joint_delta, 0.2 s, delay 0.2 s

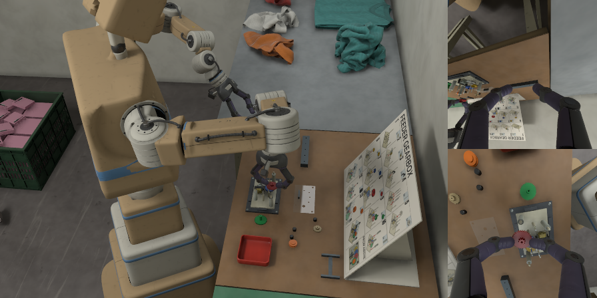R joints 97 25 -112 107 -70 0 32, 361 -200 74, 0 0 -100, -75 66 0, 22, tips 0 -20 131, 0 18 131. L joints 71 43 -87 123 -48 -36 15, 409 113 108, 46 -46 -76, 71 71 0, 35, tips 0 26 146, 0 -25 147. Torso joints 497. Base. Camera -66 -1200 1196, 21 72 -66, 94 -33 -7

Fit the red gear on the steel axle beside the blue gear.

R474464504483504482539485t500507496i500487494 L500500500500500500500499t500500500i500500500 B500500500
